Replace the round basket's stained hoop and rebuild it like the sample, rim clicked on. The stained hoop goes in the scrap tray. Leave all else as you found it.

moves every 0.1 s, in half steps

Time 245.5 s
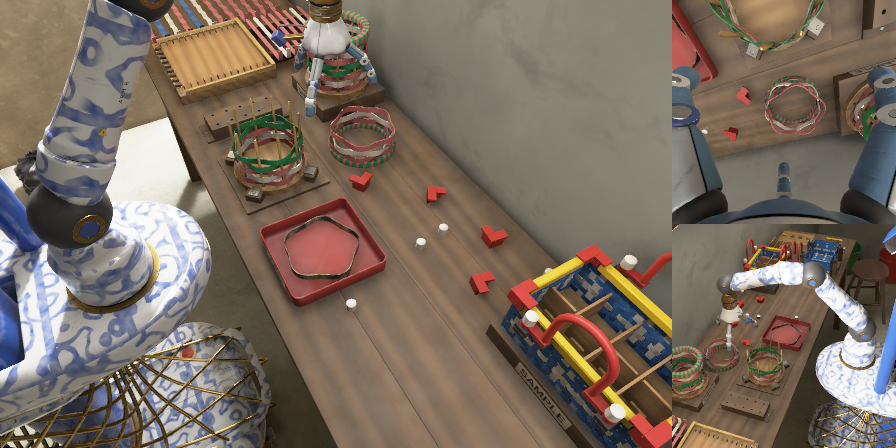C551 R491645458499600498530502595142t500404638i583548638m417548638e431568402

R597514545501472499500
R588530541501474499500
R561562529501482499500
R532586514503490497500
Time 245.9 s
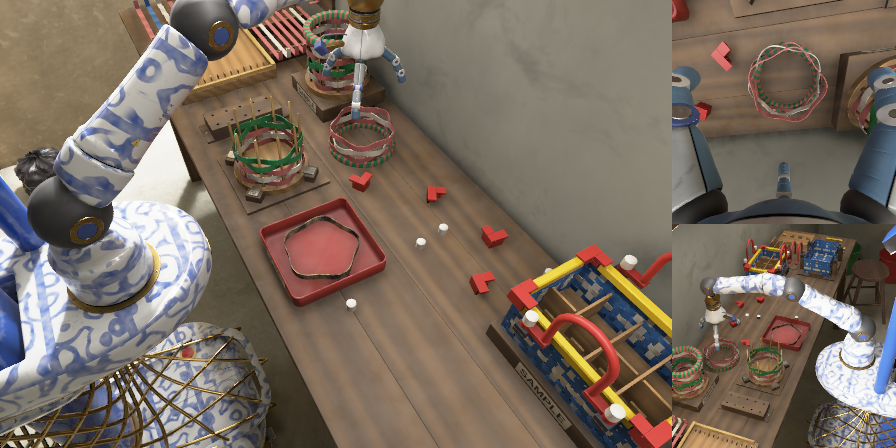C551 R506655465498600498513502599142t500404638i583548638m417548638e446587411

R514576506
R503554503
R499528501
hold
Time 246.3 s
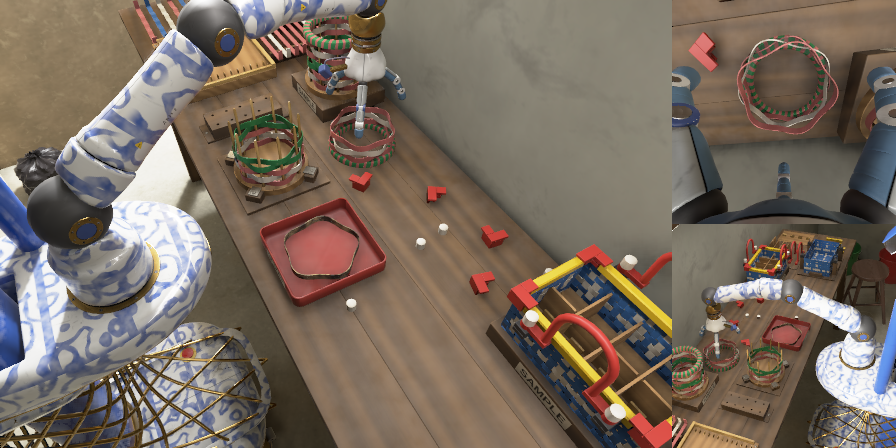C551 R507665466499600499513501599142t500404638i583548638m417548638e448590412

hold
hold
R500516500
R499534499
R500544500500502500500
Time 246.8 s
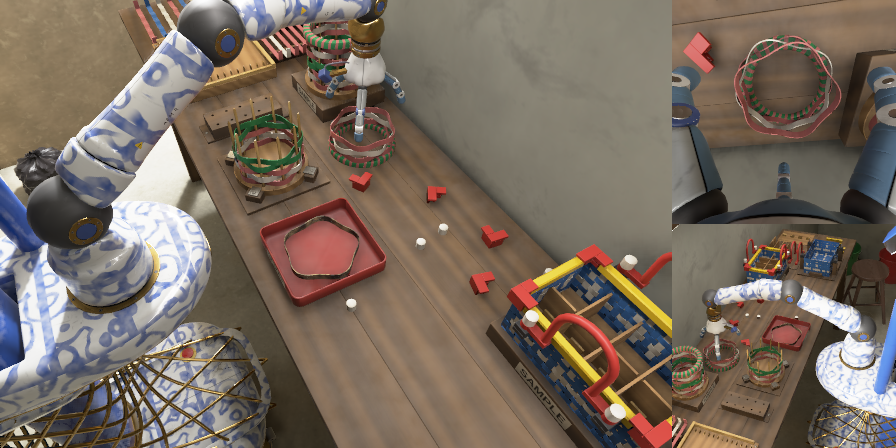C551 R507669466499600499513501599142t500404638i583548638m417548638e448591413

R500546500
R500538500500500500500
R499526499
R501512499
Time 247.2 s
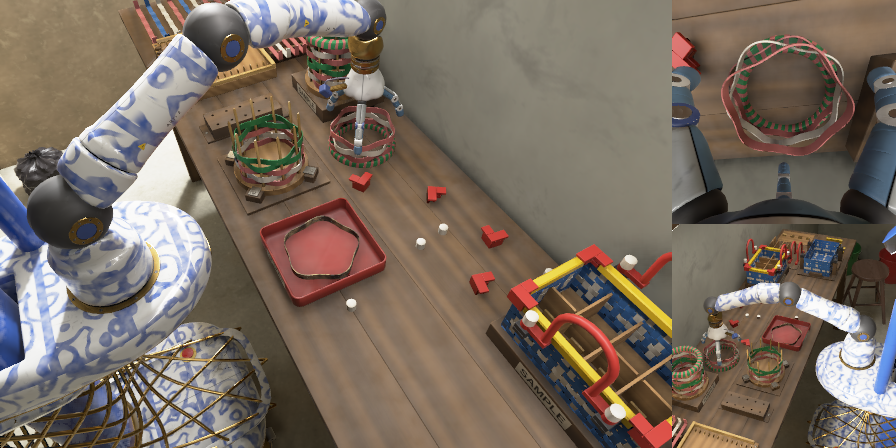C551 R507677466499600499513501599142t500404638i583548638m417548638e449593414

hold
R500498500
Rt500503502i497498502m501499501
Rt500508506i493495506m506496505
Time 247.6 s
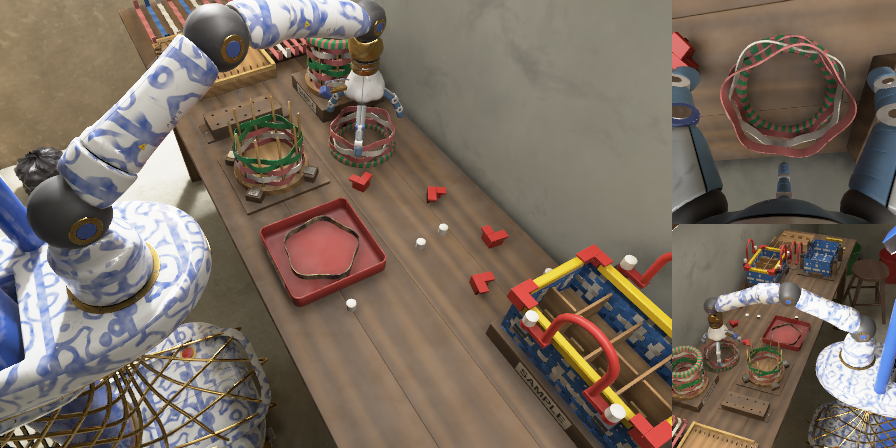C551 R507678466499600499513501599142t500404638i583548638m417548638e449593414

Rt500512508i490494508m509495508
Rt500512507i490494507m509495507
Rt500511504i488493504m511494505
Rt500508502i488493502m513493503
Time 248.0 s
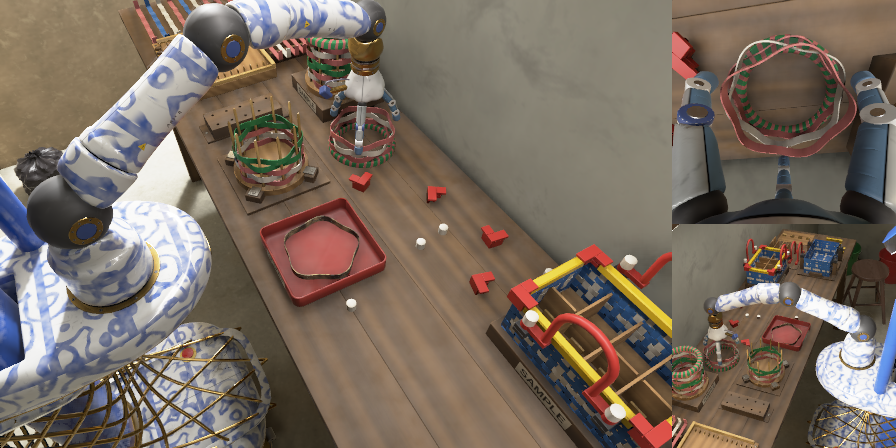C551 R507678466499600499513501599142t500418646i572541646m427542645e449593414

Rt500506500i491495500m511494501
Rt500499499i498499501m502499501
Rt500500501i488494504m511494504
Rt500509504i477488506m522487507
